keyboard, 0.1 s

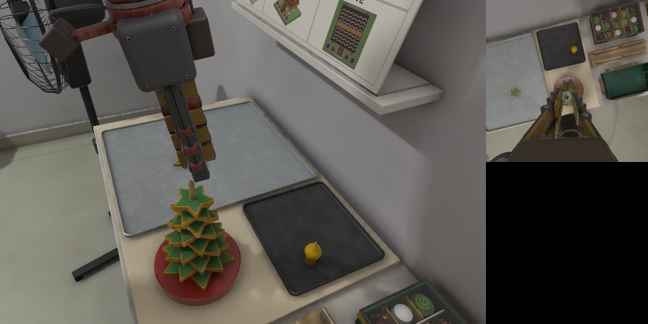R -46 257 301, 18 98 5, 23 1 -97, 20. Camera 497, 3 65 76, 100 -4 0

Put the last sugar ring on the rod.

> a4 f1 s2 j1 x3
